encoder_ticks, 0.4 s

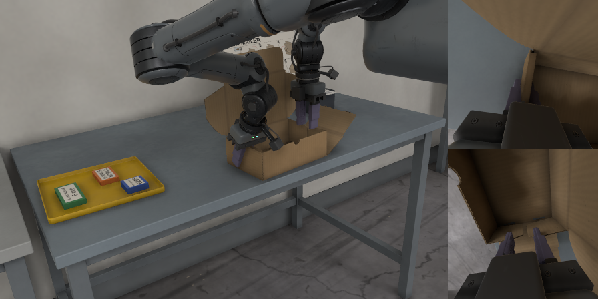R joints 93 24 -116 93 -65 2 66, 492 -134 864, 0 0 -100, 100 4 0, 40. L joints 70 28 -99 98 -63 -46 155, 506 102 808, 45 2 -89, 4 -100 0, 13. Torso joints 421. Base. Camera -378 683 1264, 79 -48 -37, -54 -84 -6
3111,2322,725,3102,1311,2072,2800,40,2839,2362,923,3168,1336,1528,3815,13,421,0,0,2048

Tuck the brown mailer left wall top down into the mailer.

3107,2323,723,3102,1313,2069,2799,40,2834,2335,916,3139,1306,1514,3826,12,421,0,0,2048
